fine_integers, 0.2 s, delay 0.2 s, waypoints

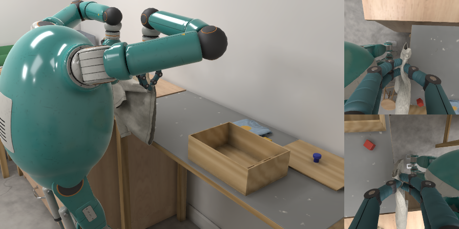R 258 -128 241, -7 -1 -100, -100 -1 7, 0, tips 0 -8 145, 12 4 146, -12 4 146. L 256 155 214, -7 1 -100, 100 0 -7, 0, tips 0 11 145, 12 -6 147, -12 -6 146. Base. Camera -423 -1204 677, 54 74 -40, 81 -59 1
25835,-12831,24149,21898,-21725,-584,0,0,-818,14537,1152,354,14598,-1152,437,14612,25618,15513,21412,-21762,-21865,736,0,0,1092,14528,1152,-593,14719,-1151,-566,14600,0,0,0

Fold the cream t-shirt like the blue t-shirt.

28741,-11710,23382,21929,-21768,-543,0,0,2346,12419,1152,-2070,13166,-1151,-1981,13184,28535,16666,20631,-21786,-21911,680,0,0,-2116,12489,1152,2168,13126,-1151,1772,13214,7,16,2
